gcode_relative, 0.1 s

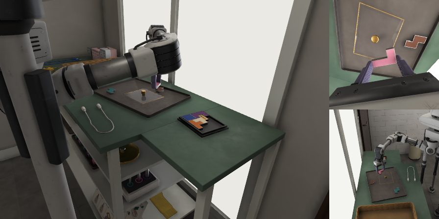R 764 -172 86, 0 0 -100, 100 0 0, 64. Base. Camera -143 -457 403, 87 23 -43, 27 -96 3

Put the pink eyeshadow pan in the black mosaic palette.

G91 G1 X-13.3 Y-20.4 Z-0.6 A-0.1 B-0.4 C-3.2 S58.5
